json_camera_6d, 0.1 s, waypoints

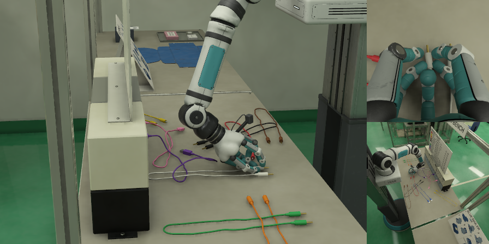R 215 131 1661, 75 59 30, -47 79 -39, 25, tips 0 -25 147, 23 -8 147, 11 11 147, 13 -17 93, -8 -3 143. Base. Camera 716, 0 -94 -35
{"arm": {"position": [0.215, 0.131, 1.661], "rotation": [0.463, -0.148, -0.874, -0.475, 0.791, -0.385], "gripper": 0.025, "thumb": [0.000, -0.025, 0.147], "index": [0.023, -0.008, 0.147], "middle": [0.011, 0.011, 0.147], "ring": [0.013, -0.017, 0.093], "little": [-0.008, -0.003, 0.143]}, "base": [0.000, 0.000, 0.000]}

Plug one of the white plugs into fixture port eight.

{"arm": {"position": [0.217, 0.133, 1.662], "rotation": [0.464, -0.144, -0.874, -0.476, 0.791, -0.384], "gripper": 0.009, "thumb": [0.000, -0.025, 0.147], "index": [0.023, -0.008, 0.147], "middle": [0.000, 0.001, 0.138], "ring": [0.013, -0.017, 0.094], "little": [0.004, 0.002, 0.135]}, "base": [0.000, 0.000, 0.000]}
